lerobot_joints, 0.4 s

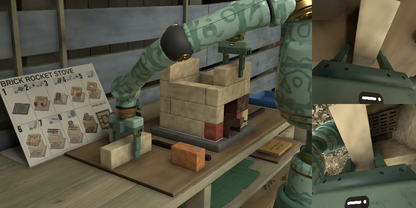R joints 97 16 -105 115 -119 90 -19, 338 -22 256, 0 0 -100, 100 1 0, 49. L joints 68 40 -104 55 -108 64 -90, 506 375 37, 0 0 -100, -100 0 0, 76. Torso joints 426. Base. Camera -297 1232 528, 60 -75 -27, -78 -62 0
{"right_j1.pos": 96.9, "right_j2.pos": 16.1, "right_j3.pos": -105.3, "right_j4.pos": 114.5, "right_j5.pos": -119.5, "right_j6.pos": 90.3, "right_j7.pos": -18.7, "right_grip.pos": 44, "left_j1.pos": 68.5, "left_j2.pos": 39.8, "left_j3.pos": -103.6, "left_j4.pos": 55.5, "left_j5.pos": -107.5, "left_j6.pos": 64.3, "left_j7.pos": -89.5, "left_grip.pos": 69, "t1.pos": 426.4, "forward.pos": 0.0, "left.pos": 0.0, "turn_left.pos": 0.0}

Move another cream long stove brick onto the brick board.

{"right_j1.pos": 100.9, "right_j2.pos": 23.6, "right_j3.pos": -104.1, "right_j4.pos": 122.4, "right_j5.pos": -117.3, "right_j6.pos": 92.1, "right_j7.pos": -19.8, "right_grip.pos": 35, "left_j1.pos": 74.3, "left_j2.pos": 44.5, "left_j3.pos": -105.0, "left_j4.pos": 64.9, "left_j5.pos": -110.1, "left_j6.pos": 68.8, "left_j7.pos": -86.6, "left_grip.pos": 69, "t1.pos": 426.6, "forward.pos": 0.0, "left.pos": 0.0, "turn_left.pos": 0.0}
